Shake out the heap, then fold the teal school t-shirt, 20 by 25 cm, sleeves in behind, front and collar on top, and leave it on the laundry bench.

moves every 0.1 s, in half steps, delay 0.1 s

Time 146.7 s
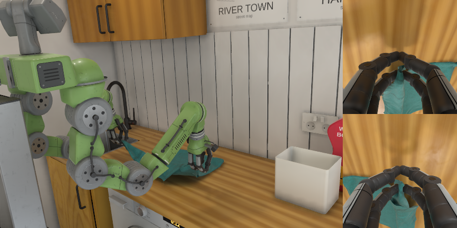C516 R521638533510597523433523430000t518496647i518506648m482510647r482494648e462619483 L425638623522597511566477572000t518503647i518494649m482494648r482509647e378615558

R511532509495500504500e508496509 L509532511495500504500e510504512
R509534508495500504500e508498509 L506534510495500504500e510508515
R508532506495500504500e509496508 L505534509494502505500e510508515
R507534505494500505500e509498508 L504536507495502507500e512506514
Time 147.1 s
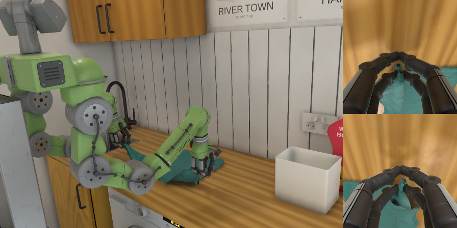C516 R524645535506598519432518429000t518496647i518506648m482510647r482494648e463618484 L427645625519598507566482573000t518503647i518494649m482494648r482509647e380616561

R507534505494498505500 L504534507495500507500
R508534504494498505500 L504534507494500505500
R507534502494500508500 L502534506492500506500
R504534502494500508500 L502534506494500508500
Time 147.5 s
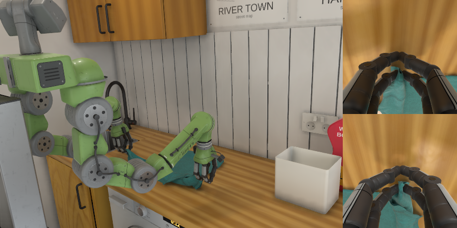C516 R526652536501599514432511428000t518496647i518506648m482510647r482494648e466618486 L428652627514599502568489573000t518503647i518494649m482494648r482509647e382617564

R504528502494500505500 L501528504495500507500
R502520499495500504500 L498520501495500504500
R500508497 L497508500
Rr500539473
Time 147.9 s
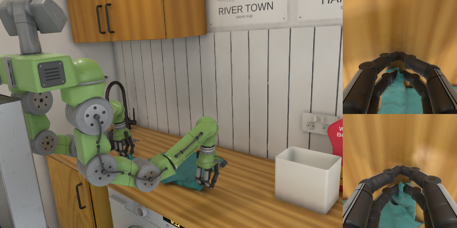C516 R526658537497599510432505427000t518496647i518506648m482511647r482494648e468619488 L429658628510599498568495573000t518503647i518494649m482494648r482508647e384617566

R499498498 L499498498
hold
hold
hold
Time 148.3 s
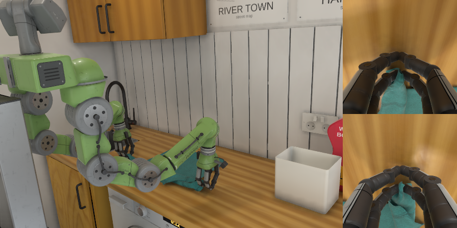C516 R526658537497599510432506427000t518496647i518506648m482511647r482494648e468619488 L428658628510599498568494573000t518503647i518494649m482494648r482508647e384617566

L499500498
R500498500 L498500501
Lr500464477
L499498498
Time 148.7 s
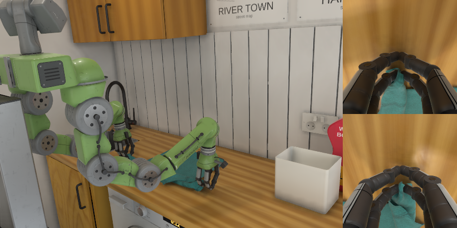C516 R527658537497599510432506427000t518496647i518506648m482511647r482494648e468619488 L429658629510599498568494573000t518503647i518494649m482494649r482508647e384617566

hold
hold
hold
hold
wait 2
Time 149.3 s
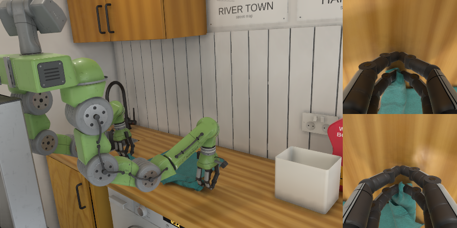C516 R527658537497599510432506427000t518496647i518506648m482511647r482494648e468619488 L429658628511599498568494573000t518503647i518494649m482494649r482507647e384617566

Lr500465477
hold
Lm500539472
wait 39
R493498495498500501500 L496498495498500501500
R489496493497500503500 L494496490498500504500
R484494490494500505500 L490494482497500505500
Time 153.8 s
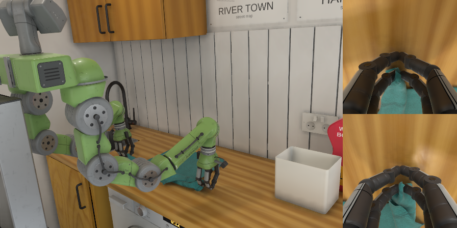C516 R526658536497599510432505427000t518496647i518506648m482511647r482494648e467618488 L428658628510599497568495573000t518503647i518494649m482494649r482507646e384617566

R478494487492500506500 L488492479494502505500
R477494485492500506500 L486494478492502506500
R479496484494498508500 L485496479494500508500
R480496483494498508500 L485496479494500508500
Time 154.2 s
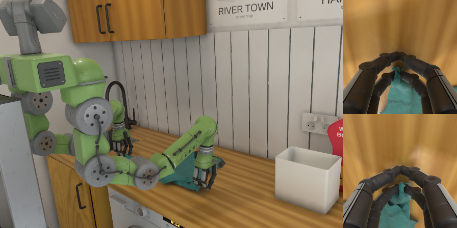C516 R522657534493600505431499427000t518496647i518506648m482511647r482494648e466616487 L426657624506600493569501573000t518503647i518494649m482493649r482506646e383615564

R482498481492500506500 L482498479492500506500
R482500481492500506500 L483498480492500506500
R480498483492500506500 L482500481492500506500
R480498480494500505500 L482498481492500506500
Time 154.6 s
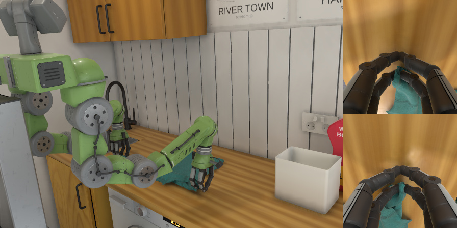C516 R518657530488599500432492427000t518496647i518506648m482511647r482494648e465613486 L423657620501599488568508573000t518503647i518494649m482493649r482506646e382612563

R480498480494500505500 L480500480492500506500
R480500480494500508500 L480498480494500505500
R482500481494498508500 L480498480494502505500
R483500480494498505500 L482498481494502508500
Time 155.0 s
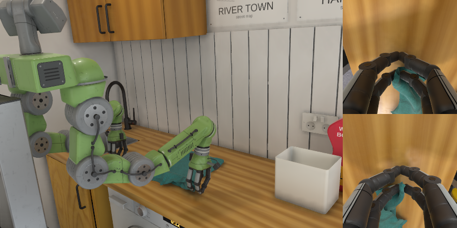C516 R514657526483599496433485428000t518496647i518506648m482511647r482494648e463610485 L419657616497599483568514572000t518503647i518494649m482493649r482506646e381610561

R483500480494500505500 L482500481494500508500
R484498484494500505500 L486500483495500504500
R488498489495500504500 L490500488497500503500
R492498494 L494500492
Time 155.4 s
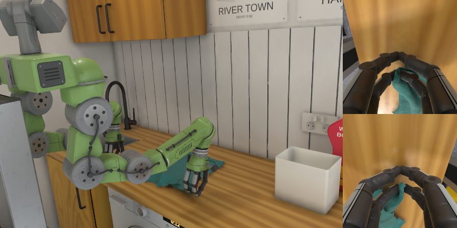C516 R511657523480598491434480428000t518496647i518506648m482511648r482494648e461608484 L416657612493598480568519571000t518503647i518494649m482493649r482506646e380608560

L497500497498500501500
hold
hold
R499500498
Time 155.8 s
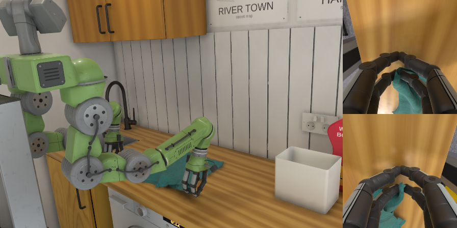C516 R511657522480598491434480428000t518496647i518506648m482511648r482494648e461608484 L415657612492597479567521571000t518503647i518494649m482493649r482506646e380607560

hold
L497498497
hold
hold
hold
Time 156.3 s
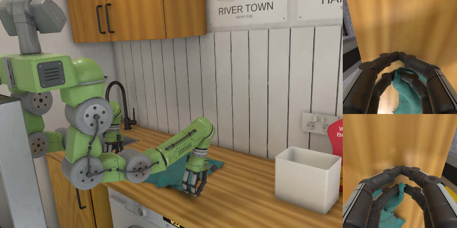C516 R511657522480598491434480428000t518496647i518506648m482511648r482494648e461608484 L415657612492597479567521571000t518503647i518494649m482493649r482506646e380607560

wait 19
R499494496 L496494498502500499500
R499490493502500499500 L493490498
R497484490505500496500 L490484498503500497500
R495478488506500495500 L489478496505500496500
R495478488505500496500e488484489 L488476495506500495500e495498494
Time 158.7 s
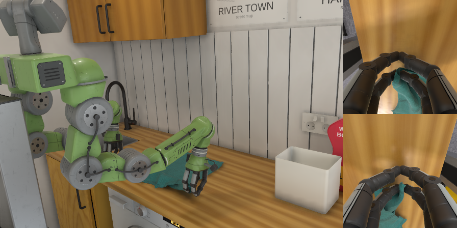C516 R511655521482598493433482428000t518496647i518506648m482511648r482494648e459607482 L414655612493598481568519571000t518503647i518494649m482493649r482506646e379606558

R495478488505500496500 L488476495505500493500
R494478490505500496500 L489478493505500493500
R494480490506500495500 L489482493505500496500
R495482491 L492482494505500496500
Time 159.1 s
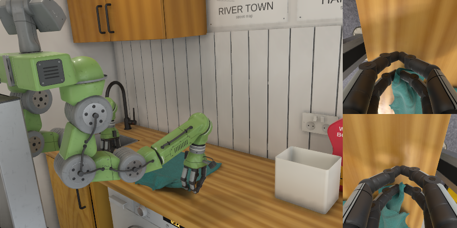C516 R510650519485599497433487427000t518496647i518506648m482511647r482494648e456605479 L412650611498599485568513572000t518503647i518494649m482493649r482506646e376606555

R496486493503500497500 L493486495
R496494495
L497498497
hold
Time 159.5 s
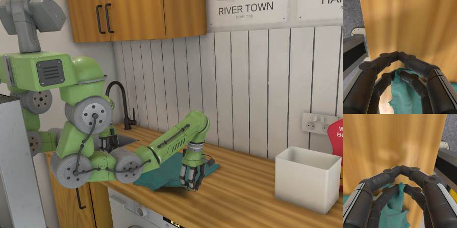C516 R509648518487599499432490427000t518496647i518506648m482511647r482494648e455605478 L411648610499599486568511572000t518503647i518494649m482493649r482506646e375605553

R499498498
hold
hold
hold
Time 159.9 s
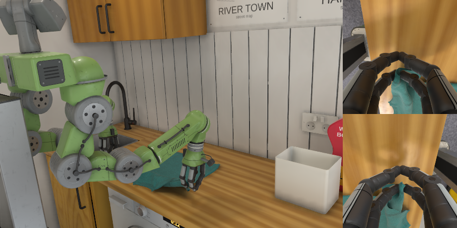C516 R509648518486599499432490427000t518496647i518506648m482511647r482494648e455605478 L411648610499599486568511572000t518503647i518494649m482493649r482506646e375605553

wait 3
R501498502 L501498502 B499500500
R504498505 L504498505 B497500500
R506500508 L506500508 B494500500
R508498509 L508498509 B492500500
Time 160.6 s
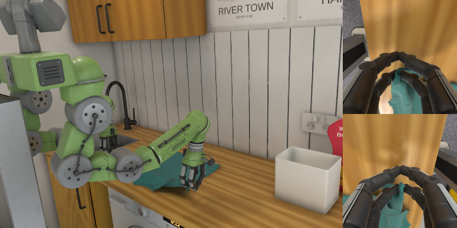C516 R510648519486599498432490427000t518496647i518506648m482511647r482494648e455604478 L411648610499599486568511572000t518503647i518494649m482493649r482506646e375605554

R509498511 L509498511 B490500500
R514498514 L513498512 B488500500
R517498517 L517498517 B487500500
R518498519 L520498520 B486500500
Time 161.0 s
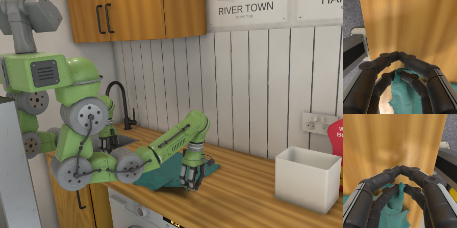C516 R510648518486599498433489427000t518496647i518506648m482511647r482494648e456604477 L411648610499599486568511572000t518503647i518494649m482493649r482506646e374604554

R520498520 L521498522 B485500500
R521500522 L521500522502500499500 B484500500
R521498522 L520498520 B483500500
R520498520 L520498520 B483500500
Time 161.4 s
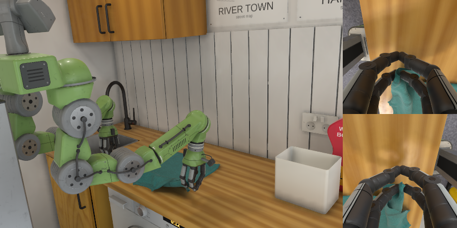C516 R510648519486599498433489427000t518496647i518506648m482511647r482494648e456604476 L411648611499599486568511572000t518503647i518494649m482493649r482506646e373604554

R518498519 L520496520 B484500500
R520498520 L520496520 B485500500
R520498520 L518500519 B486500500
R517498517 L517500517 B487500500
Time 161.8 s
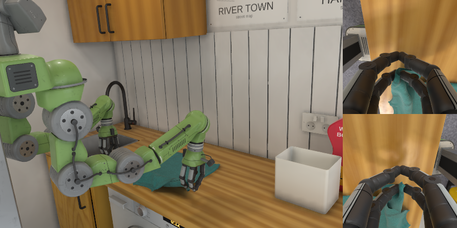C516 R509648518486599498433489427000t518496647i518506648m482511647r482494648e457603476 L411648610499599486568511572000t518503647i518494649m482493649r482506646e372604555

R514498514 L513498515 B489500500
R510498512 L510498512 B490500500
R508498509 L508498509 B492500500
R505498506 L507498505 B494500499
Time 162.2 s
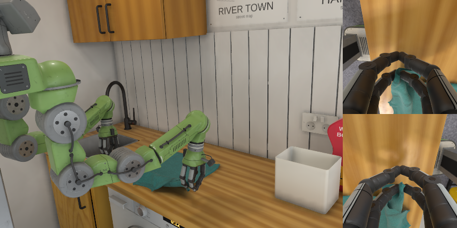C516 R509648518486599498433489427000t518496647i518506648m482511647r482494648e457603475 L411648610499599486569511572000t518503647i518494649m482493649r482506646e372603554

hold
L500500500
hold
hold
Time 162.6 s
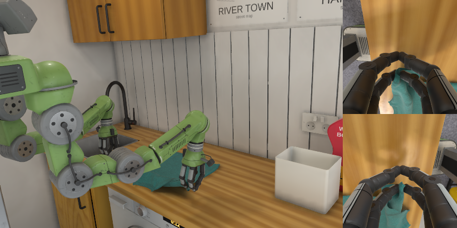C516 R509648518486599499432490427000t518496647i518506648m482511647r482494648e457603475 L411648610499599486569510572000t518503647i518494649m482493649r482506646e372603554

hold
hold
hold
hold
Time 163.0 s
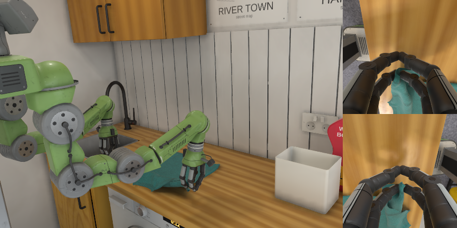C516 R509648518486599499432490427000t518496647i518506648m482511647r482494648e456603474 L411648610499599486569510572000t518503647i518494649m482493649r482506646e372603554

hold
hold
hold
R496500495 L496500495
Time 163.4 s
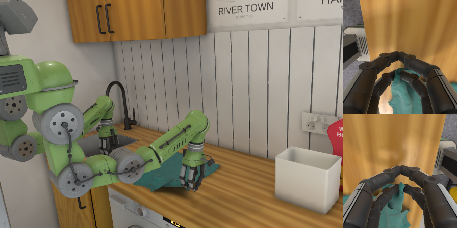C516 R509648518486599499432490427000t518496647i518506648m482511647r482494648e457603474 L411648610499599486569510572000t518503647i518494649m482493649r482506646e372603554

R495504494 L495504494
R492506491502500499500 L491506492502500499500
R489508491e491502492 L489508491e491504489
R489510491502500499500e488500492 L488510489502500499500e490502488
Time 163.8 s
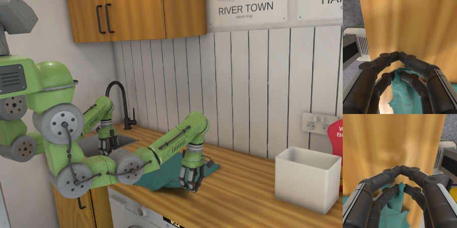C516 R509649517487599499432491427000t518496647i518506648m482511647r482494648e455604473 L410650609500599487569510572000t518503647i518494649m482493649r482506646e370604553

R489512491 L488512489
R490514488502500499500 L488512489502498499500
R491510489 L491510489
R491510489502500499500 L491510489502500499500
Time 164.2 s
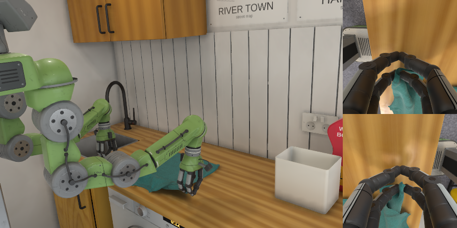C516 R507652515488599500432492427000t518496647i518506648m482511647r482494648e452606471 L408652607501599488568508573000t518503647i518494649m482493649r482506646e368606550

R491510489 L488512489502500499500
R488510489500500497500 L488510489502500499500
R488510489 L488510489502500499500
R488512489502500499500 L490510488
